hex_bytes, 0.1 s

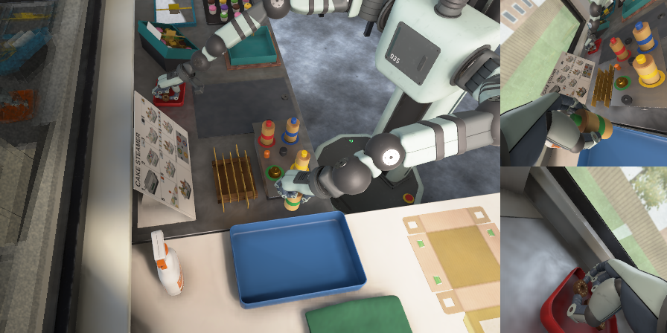R -263 918 914, -25 97 -3, -96 -25 -13, 12, tips 14 22 91, 15 55 92, 6 38 52, -9 36 47. L 131 727 421, 0 100 -1, 87 0 -49, 28, tips 13 -18 104, 20 -60 105, 6 -59 105, -9 -36 47. Base. Camera 929, 3 82 57, 100 -4 0

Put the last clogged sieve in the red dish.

8008077AA8018017C5D2A8007EE8018038177FE800800800800800800800800800800800800D49800800800800800800800800800800800800800800800
